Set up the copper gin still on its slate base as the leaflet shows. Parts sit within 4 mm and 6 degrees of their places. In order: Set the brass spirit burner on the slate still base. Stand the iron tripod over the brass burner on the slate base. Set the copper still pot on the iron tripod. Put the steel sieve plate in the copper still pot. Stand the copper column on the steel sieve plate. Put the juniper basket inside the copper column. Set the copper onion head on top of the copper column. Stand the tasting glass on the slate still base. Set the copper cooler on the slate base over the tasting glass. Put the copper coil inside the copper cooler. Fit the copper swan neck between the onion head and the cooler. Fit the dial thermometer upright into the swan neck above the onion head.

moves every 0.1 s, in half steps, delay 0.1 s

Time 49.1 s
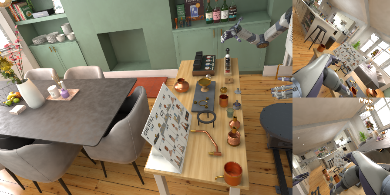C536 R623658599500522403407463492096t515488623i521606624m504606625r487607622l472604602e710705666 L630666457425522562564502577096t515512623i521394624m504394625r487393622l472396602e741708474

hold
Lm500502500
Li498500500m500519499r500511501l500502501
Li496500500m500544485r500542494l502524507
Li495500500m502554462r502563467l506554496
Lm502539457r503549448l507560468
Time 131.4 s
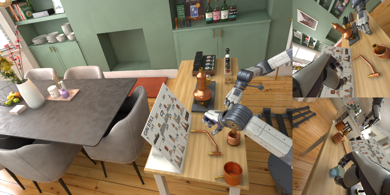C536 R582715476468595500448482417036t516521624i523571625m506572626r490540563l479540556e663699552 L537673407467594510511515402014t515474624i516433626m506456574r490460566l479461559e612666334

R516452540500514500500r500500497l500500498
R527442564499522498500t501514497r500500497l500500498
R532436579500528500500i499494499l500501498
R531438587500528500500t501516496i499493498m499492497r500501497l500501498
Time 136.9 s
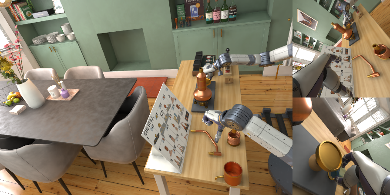C536 R565710565494595531406484529035t515521624i524570625m506572625r490543556l478542551e669690563 L537673407467594510511515402096t515512623i523394624m506394625r490460566l479461559e612666334

Rt500499500i500501500m500501500 L507494486500486500500
Rt500498500i500502500m500502500 L511496481502476499500
R500496500t500496500i500504500m500504500 L514504477502468499500
R501480497t500492500i500510500m500509500r500498502l500499502 L513510480501464502500e538476463
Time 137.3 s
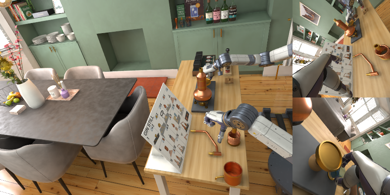C536 R565710565494595531406484529039t515519624i524572625m506574625r490543556l478542551e669690563 L539673403466594506523515404096t515510624i523396625m506396625r490460566l479461559e615664330

R503460493t500494500m500507500r500499504 L511514483501464502500
R512444497500492500500r500497504l501498506 L512518485503464501500
R521440503502484499500r500499506l501499503 L511522483503464501500
R529448512502476499500r500499503l501498503 L512524482501464502500
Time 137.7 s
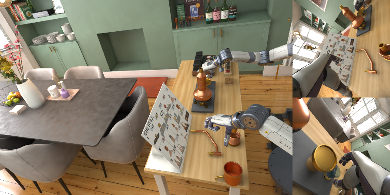C536 R567702565492595531405484526054t515512624i524581625m506581625r490540560l478540555e668688565 L541676399465594499547516414096t515510624i523396625m506396625r490460566l479461559e622660324

R533460514500468500500r500500502l501499503 L512524482501464502500
R533466517500464500500r500500502 L512524482503462501500
R533468517502464499500l500500502 L511524483503462501500
R533466517502464499500r500500502 L510524482503464501500
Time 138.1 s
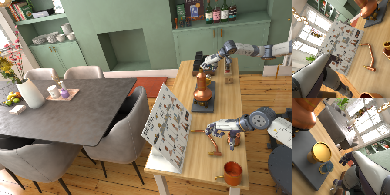C536 R573693567486595529401484503054t515512624i524581625m506581625r490540564l479539558e677683572 L544681395466593491568518429096t515510624i523396625m506396625r490460566l479461559e627657320

R533464517500464500500r500500502l500500501 L511524481500464500500
R533466517500464500500 L511522481500464500500
R534466519500464500500 L510524482501462502500
R534466519500464500500 L510524482503462501500
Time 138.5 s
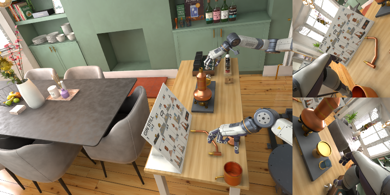C536 R580686571479594526404485478054t515512624i524581625m506581625r490540566l479539559e686676578 L546686391469593483584519450096t515510624i523396625m506396625r490460566l479461559e628658319

R534466519500464500500 L510524482503462501500
R533466517502464499500 L510522482500464500500
R531466518502462499500 L511524481500462500500
R531466518502462499500 L511526481500462500500
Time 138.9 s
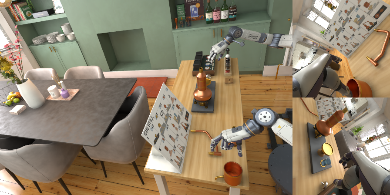C536 R587679574473594521413485454054t515512624i524581625m506581625r490540566l479539560e693669581 L548691387474594477594520474096t515510624i523396625m506396625r490460566l479461559e628662321

R533466517500464500500 L510526482503464501500
R530472516500466500500 L508522483503464501500
R529484515500468500500 L508520483500464500500
R523500514502474499500 L509522480500466500500
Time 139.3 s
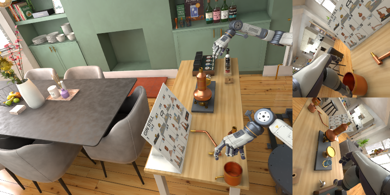C536 R593672577468594514428485433054t515512624i524581625m506581625r490540566l479539560e696666583 L550696383480594472598521501096t515510624i523396625m506396625r490460566l479461559e626668324

R519512511502482499500 L509526477500468500500
R512510507 L509524480500474500500
L505518485500482500500
L502510492
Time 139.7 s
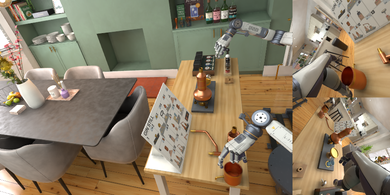C536 R596674579467594511435486425054t515512624i524581625m506581625r490540566l479539560e697665583 L552700379486594469596521521096t515510624i523396625m506396625r490460566l479461559e625673327

hold
L500500500500500500500
hold
L500502500t500494501i500505501m500505500
L499518498
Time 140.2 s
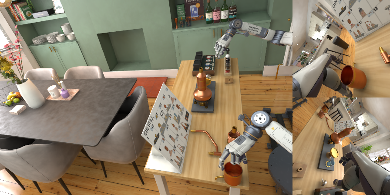C536 R596674579467594511435486425054t515512624i524581625m506581625r490540566l479539560e697665583 L552701378487594469595521523096t515510624i523397625m506396625r490460566l479461559e625674327

L499534496i500504500m500505500
L498542494t500498501i500499500m500501500
L498538494t500494501i500502500m500502500r500500498l500500499e508502497
L498522497t500502500i501500500m500501500r499500500l500500501e502498499
